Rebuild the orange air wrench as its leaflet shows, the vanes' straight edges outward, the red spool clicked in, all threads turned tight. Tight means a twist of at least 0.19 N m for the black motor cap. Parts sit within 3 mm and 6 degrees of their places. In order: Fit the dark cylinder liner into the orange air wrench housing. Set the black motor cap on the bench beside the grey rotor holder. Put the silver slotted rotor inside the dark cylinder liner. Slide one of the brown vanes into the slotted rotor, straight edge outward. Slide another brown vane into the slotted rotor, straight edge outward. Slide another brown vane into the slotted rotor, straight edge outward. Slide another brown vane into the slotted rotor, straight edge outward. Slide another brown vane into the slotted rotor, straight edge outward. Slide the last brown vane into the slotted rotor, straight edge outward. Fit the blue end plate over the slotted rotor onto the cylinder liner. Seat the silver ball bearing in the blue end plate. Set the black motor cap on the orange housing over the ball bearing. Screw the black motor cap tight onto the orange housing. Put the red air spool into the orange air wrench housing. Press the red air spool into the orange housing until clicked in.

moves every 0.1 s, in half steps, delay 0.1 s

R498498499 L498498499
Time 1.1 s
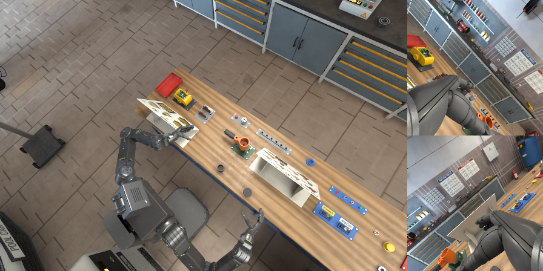C568 R525799258482526595598514515081t513490603i518589604m503590605r489590602l476588586e461833180 L445793368598517488493471404081t513510603i518411604m503411605r489410602l476412586e338813375

R498494499 L498494499
R498482499e500482500 L498482499e500484500
R496464498e500466500 L496466498e498466499
R496446498e502448501 L496446498e500450500
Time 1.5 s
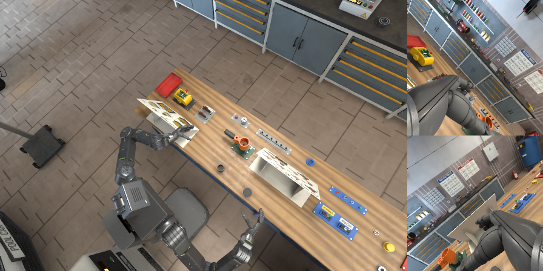C568 R525796258482526595598514515081t513490603i518589604m503590605r489590602l476588586e461831179 L445790368598517488493471404081t513510603i518411604m503411605r489410602l476412586e339811375

R496432500e507440499 L496434498e504440502
R496432500e507438499 L496432500e505440503
R497438501e504442500 L497438501e502444501
R498442499e500444500 L498442499e500446500
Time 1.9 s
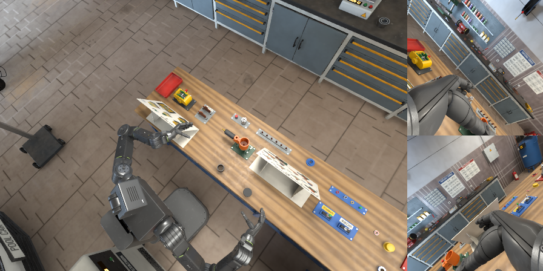C568 R525786258482526595598514515081t513490603i518589604m503590605r489590602l476588586e462821179 L445780368598517488493471404081t513510603i518411604m503411605r489410602l476412586e339801376

R498442499e500444500 L498442499e500444500
R496446498e498444499 L496446498e498444499
R496456498e493450501 L496456498e495450497
R496472498e493466501 L496472498e495466497
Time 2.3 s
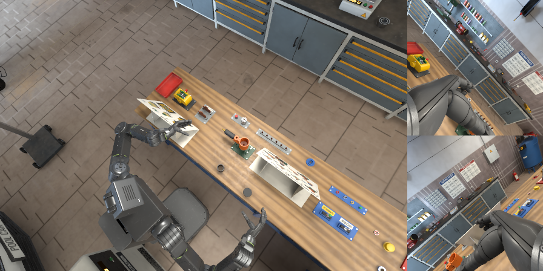C568 R525777258482526595598514515081t513490603i518589604m503590605r489590602l476588586e462812179 L445771368598517488493471404081t513510603i518411604m503411605r489410602l476412586e339792375

hold
hold
hold
L497502501504502505500t500498501i500502501m500502500r500502500l500501501
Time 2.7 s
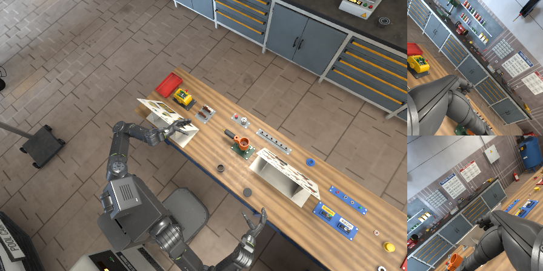C568 R525776258482526595598514515081t513490603i518589604m503590605r489590602l476588586e461810179 L445770368598517488493471404081t513510603i518411604m503411605r489410602l476412586e338790375

L497506501510506507500t500493501i500507501m500508500r500508500l500506503
L497512501517510515500t500492501i500508501m500502500r500506500l500504502
L497516501521514520500t500487503i500507502m500505501r500507500l500505503
L495520504527516526500t500498500i500501500m500502500r500502500l500498499
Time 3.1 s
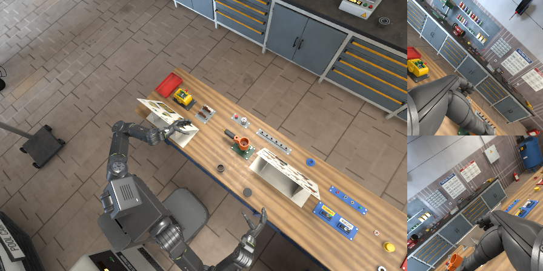C568 R525776258482526595598514515081t513490603i518589604m503590605r489590602l476588586e461810179 L445772368596525485490478403072t513502605i518419606m503415606r490417602l476417588e337789375

L495524506531518527500t500498500i500503500m500504500r500505500l501500500
L494528508532520530500t500502499i500500499m500504500l500501501
L491528509532522530500t500499499i500501499m500504500l500501501
L487528511532522530500t500491501i500503501l500504502
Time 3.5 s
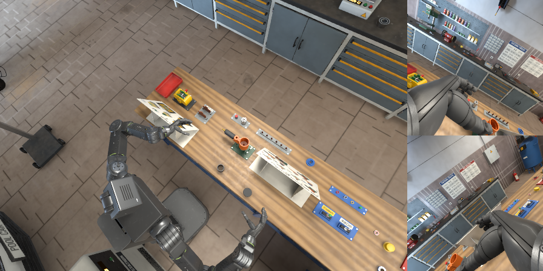C568 R525776258482526595598514515081t513490603i518589604m503590605r489590602l476588586e461810179 L444777369588543481482493402067t513500605i518421606m503420606r490422602l477418589e334785376

L484528514533522531500t501472499i500514501m500507500
L481528515533524531500t500499500i500501500m500501500
L479526518534524529500t500490499i500506500m500504500
L476526519533524528500t499516499i500493499m500498500
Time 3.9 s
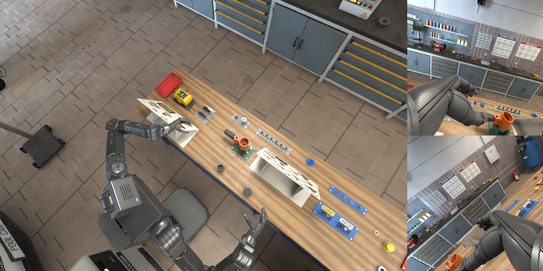C568 R525776258482526595598514515081t513490603i518589604m503590605r489590602l476588586e461810179 L441782372577561480469507405050t513488606i518427606m503424606r490422602l477421590e330781376

L475528523533524528500
L471526525533524528500t500512499i500495499
L467526528533524528500
L464524531533524528500
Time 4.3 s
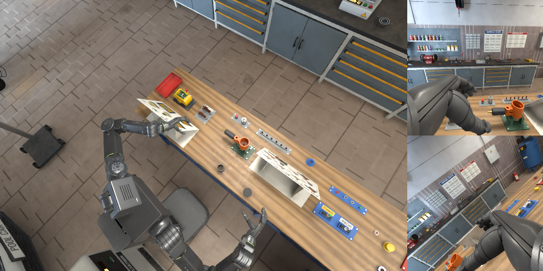C568 R525776258482526595598514515081t513490603i518589604m503590605r489590602l476588586e461810179 L437788376563576483455518413063t513499605i518423606m503423606r490422602l477421590e325777375

L461524532533526528500
L459522535533526528500
L456520538534526527500
L452518540533526524500
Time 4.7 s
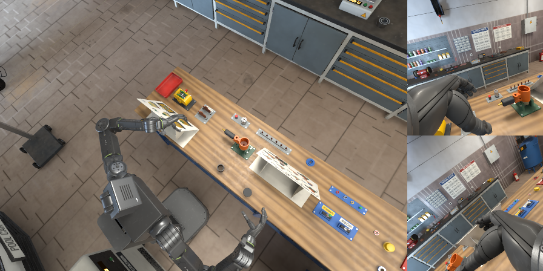C568 R525776258482526595598514515081t513490603i518589604m503590605r489590602l476588586e461810179 L431791381550586489441524423064t513499604i518423605m503423606r490422602l477421590e321774374

L447518545533528524500
L444516547535528523500
L438514549535528523500
L434512553536526521500
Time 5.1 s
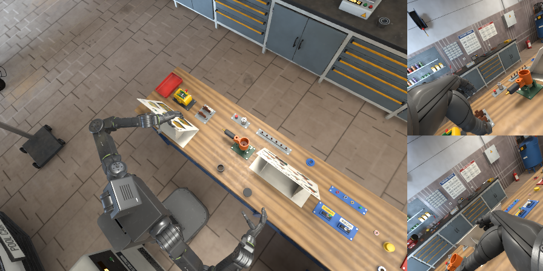C568 R525776258482526595598514515081t513490603i518589604m503590605r489590602l476588586e461810180 L422795389537593500426529439064t513499604i518423605m503423606r490422602l477421590e315770371

L431510554537526519500
L432508553536524517500
L437504548533520515500
L447502540526516511500
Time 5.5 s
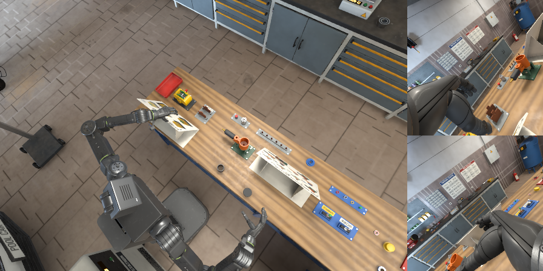C568 R525776258482526595598514515081t513490603i518589604m503590605r489590602l476588586e461810179 L410797399527595516415532459064t513499604i518423605m503423606r490422602l477421590e305762365

L459500531520510508500
L475500518513506505500
hold
hold
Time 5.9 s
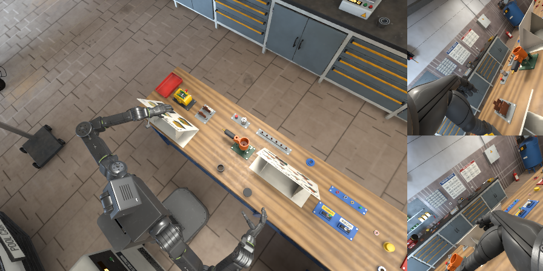C568 R525776258482526595598514515081t513490603i518589604m503590605r489590602l476588586e461810180 L405797404525594524412532466064t513499604i518423605m503423606r490422602l477421590e303760363

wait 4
L497498496
L496498495
hold
hold
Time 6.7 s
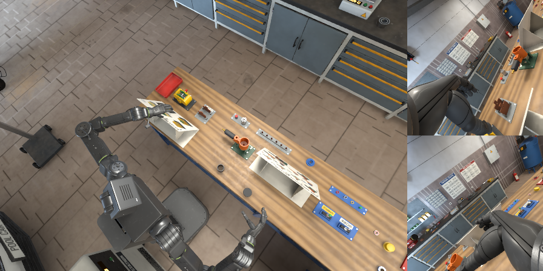C568 R525776258482526595598514515081t513490603i518589604m503590605r489590602l476588586e461810179 L405797403525594524412532466064t513499604i518423605m503423606r490422602l477421590e302759362

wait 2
R497498501
R497498510499498497500
R493494526497492492500
R489492546496486487500e528494515
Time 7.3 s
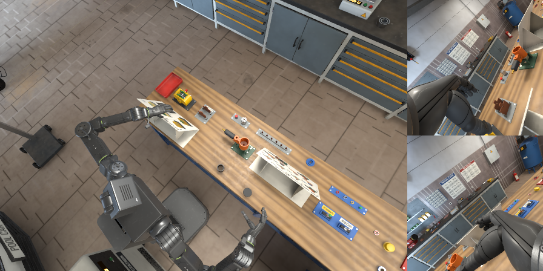C568 R525776259482526595598513515081t513490603i518589604m503590605r489590602l476588586e462810180 L405797403525594524412532466064t513499604i518423605m503423606r490422602l477421590e302759362

R483488568494480481500e542490524
R477486587491474475500e554486530
R469482603487468468500e564474533
R461482613485464460500e571464537
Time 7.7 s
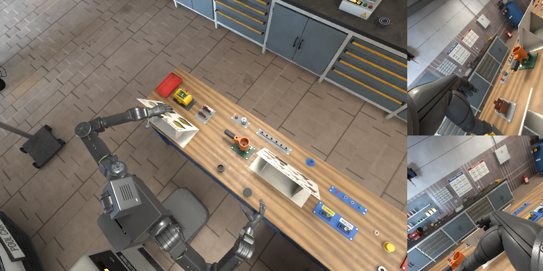C568 R522774270474533591596503526081t513490603i518589604m503590605r489590602l476588586e470807184 L405797403525594524412532466064t513499604i518423605m503423606r490422602l477421590e302760362

R452484617481462454500e573454538
R447490615478462448500e574444536
R445496606475462444500e571432532
R449506593472462440500e565422527
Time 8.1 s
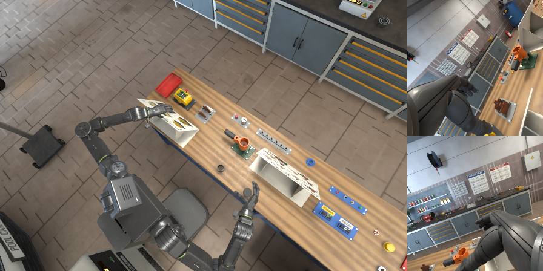C568 R514773289466550579587484547081t513490603i518589604m503590605r489590602l476588586e482798190 L405797403525594524412532466064t513499604i518423605m503423606r490422602l477421590e302760362

R458516577470466437500e557412521
R469526556466470435500e546408511
R485536533466474435500e534406500
R503544508465478437500e522408489
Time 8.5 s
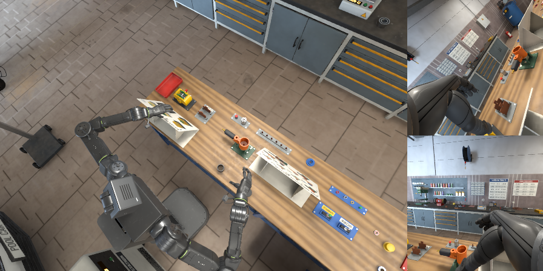C568 R508776302474574562567467567081t513490603i518589604m503590605r489590602l476588586e491784193 L405797404525594524412532466064t513499604i518423605m503423606r490422602l477421590e302759362

R518548487465482441500e510412480
R533550467466488444500e499418468
R541548451470492450500e489430465
R548546439471496456500e483442459
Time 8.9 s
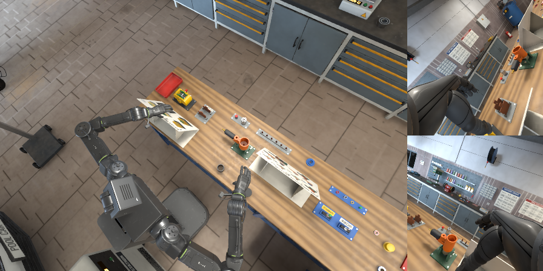C568 R512785300497590544547462580081t513490603i518589604m503590605r489590602l476588586e491770188 L405797403525594524412532466064t513499604i518423605m503423606r490422602l477421590e302760362

R547542432474498464500e477458458
R545540431477500470500e475468462
R539536434481502476500
R532530442485502481500
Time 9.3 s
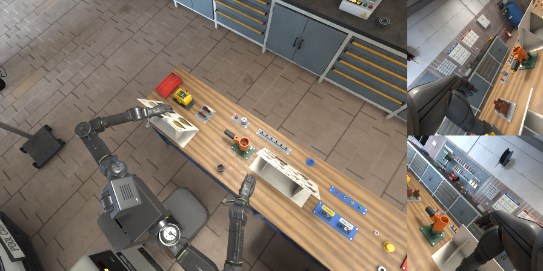C568 R520792289515594531539465585081t513490603i518589604m503590605r489590602l476588586e487764182 L405797403525594524412532466064t513499604i518423605m503423606r490422602l477421590e302759362

R526526450488502485500
R518520462492502489500
R509512473495500493500
R504504484497500496500
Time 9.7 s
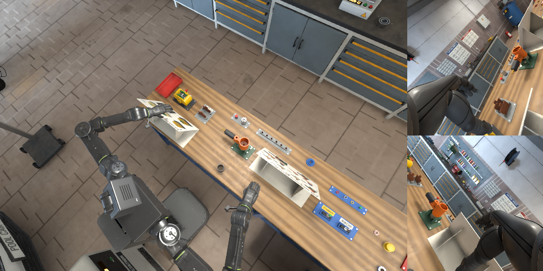C568 R525797281524594525537468587081t513490603i518589604m503590605r489590602l476588586e484761178 L405797403525594524412532466064t513499604i518423605m503423606r490422602l477421590e302759362

hold
R499500497
hold
hold
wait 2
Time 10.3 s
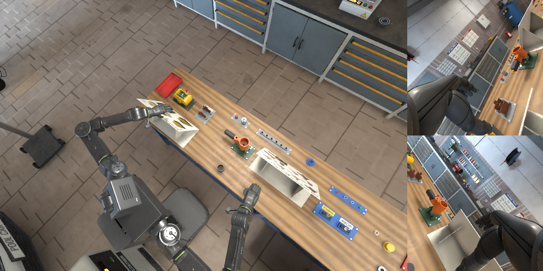C568 R525797280524594524536468588081t513490603i518589604m503590605r489590602l476588586e484761178 L405797403525594524412532466064t513499604i518423605m503423606r490422602l477421590e302759362

R497498496
Re500506500
R497498496
hold
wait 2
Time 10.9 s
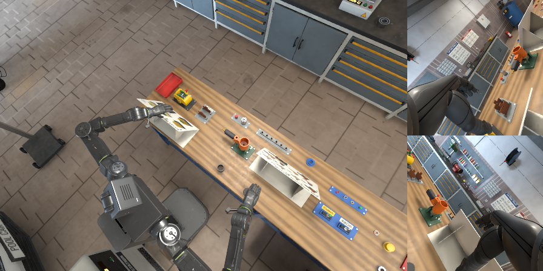C568 R525797280524594524536468588081t513490603i518589604m503590605r489590602l476588586e484762177 L405797403525594524412532466064t513499604i518423605m503423606r490422602l477421590e302760362

hold
Lt500502500i500497500m500498500r500504500l500501500
Lt500506500i501493500m501495500r500520495l501512503
Lt500509499i502493500m501491500r501539478l504533497
Lt500509499i502492499m502490500r502537462l506545476
Lr502523463l504533460
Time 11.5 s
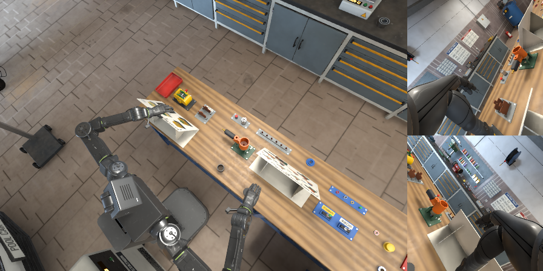C568 R525797280524594524536468588081t513490603i518589604m503590605r489590602l476588586e483762177 L405797403525594524412532466078t513506604i519415605m504416606r491453589l480445591e302760362

Lr501507478l501512466
Ll500500483
Ll500499494
Lr500500496
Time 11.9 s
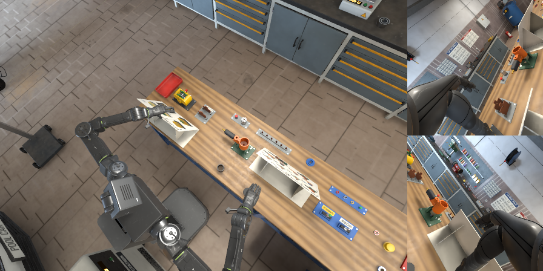C568 R525797280524594524536468588081t513490603i518589604m503590605r489590602l476588586e483762177 L405797403525594524412532466081t513511603i520411604m506411606r492467559l482468552e302760362

Rr500496501 Lr500500498
Ri501500500m501500500r500476499l501487505 Lr500500498
Ri502500500r501449481l504461502 Lr500500499
Rm502500500r502450459l506447481
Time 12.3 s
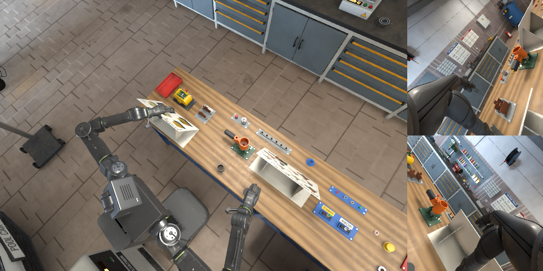C568 R525797280524594524536468588081t513490603i519589604m504590605r488563600l478572591e483762177 L405797403525594524412532466081t513511603i520411604m506411606r492467557l482468550e302760362

Rr503471456l505460461
Rl503483465
hold
Rl500501494
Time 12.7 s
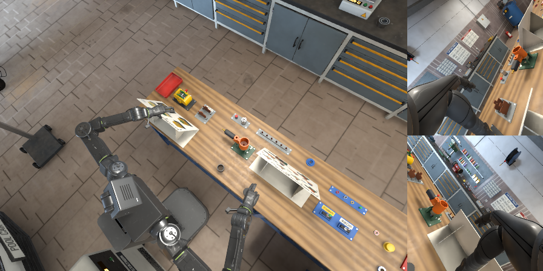C568 R525797280524594524536468588081t513489603i520589604m505590605r491534557l482532554e483762177 L405797403525594524412532466081t513511603i520411604m506411606r492467556l482468550e302760362

Rr500500499 L505500494t500496501i500504501m500504499
L519502481497502501500t500490501i500510501m500509499
L540506462496504503500t500495501i500504501m500501500
L564514443495506504500t500483502i500508501m500508500r500500498l500499498
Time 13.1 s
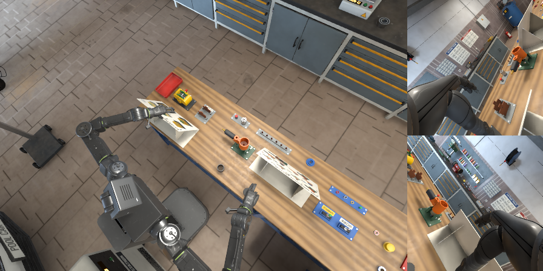C568 R525797280524594524536468588081t513489603i520589604m505590605r491534556l482532551e483762177 L406797402525594523411531466074t513504605i520418606m506417605r492467556l482468550e303761363

L581524427495508506500t500497500i500502499m500504500r500500499l500500499
L590536418494508508500t500498500
L594546416494508508500i500499499m500501500l500500501
L592554415494508508500t500485500i500507501m500510500r500499499l501500500
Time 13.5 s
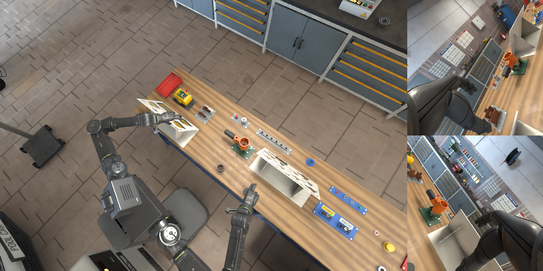C568 R525797280524594524536468588081t513489603i520589604m505590605r491534556l482532551e484762177 L421803389521596519408526469065t513499605i520421605m505421605r492467555l482467549e315772371

L591560417494510508500t500502499i500501500m500501500r500499500l500500501
R496498498 L588564417494510508500t500496500i500504500m500503500l501500500
L586566421494510508500t500508499i500497499m500496500r500500501e604568516
L585570423494508508500i500498500e606564508
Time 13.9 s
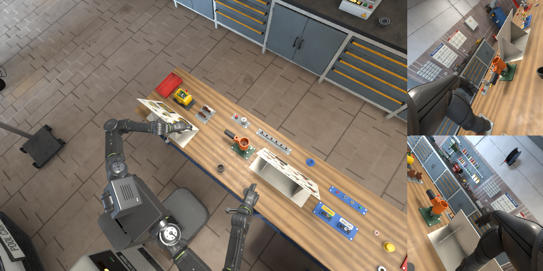C568 R525797280524594524536468588081t513489603i520589604m505590605r491534556l482532551e483762177 L436813376517598514406520473057t513495605i520425605m506425605r492466555l482467550e333785376

L584572422495508506500
L583576424495508506500
L581578423494510508500
L580582424494510508500
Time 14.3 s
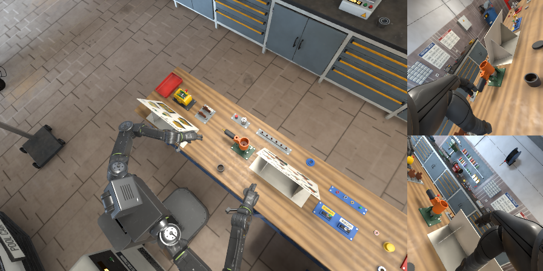C568 R525797280524594524536468588081t513489603i520589604m505590605r491534556l482532551e483762177 L450826363513599510404515477064t513499604i520422605m506423605r492466555l483467550e350795375

L579582426494510508500
L577584430495508506500
L577586430495508506500
L575588431494508508500
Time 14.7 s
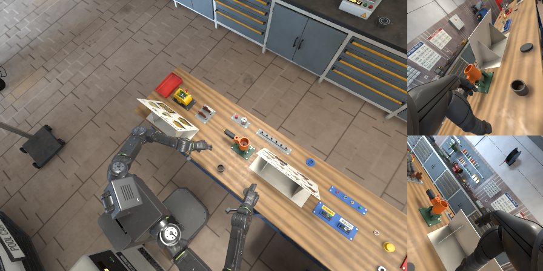C568 R525797280524594524536468587081t513489603i520589604m505590605r491534556l482532551e483762177 L464840351509599506402510482064t513499604i520422605m506423605r492466555l483467550e365804369

L574590432494510508500e587536450
L573592434495510509500e586530448
L569594437496510507500e582528441
L564594441496508507500e578526437
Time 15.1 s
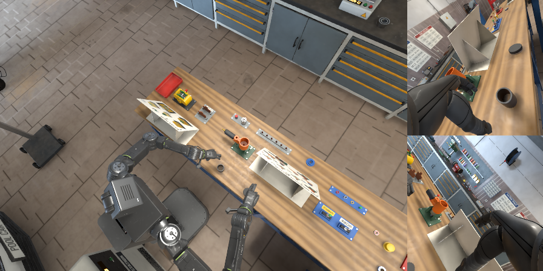C568 R525797279524594524536468587081t513489603i520589604m505590605r491534556l482532551e483762177 L475853341504600502401504486064t513499604i520422605m506423605r492466555l483467550e376809363

L555588450495508504500
L537576463496504503500
L522556480497504501500
L506534492
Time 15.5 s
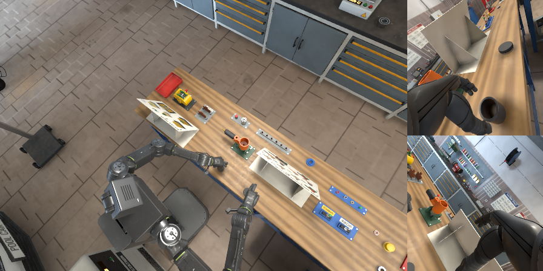C568 R526797279524594524536468587081t513489603i520589604m505590605r491534556l482532551e483761177 L484868332500600500400500490064t513499604i520422605m506423605r492466555l483467550e389813352

L500514500500500500500
hold
hold
hold
hold
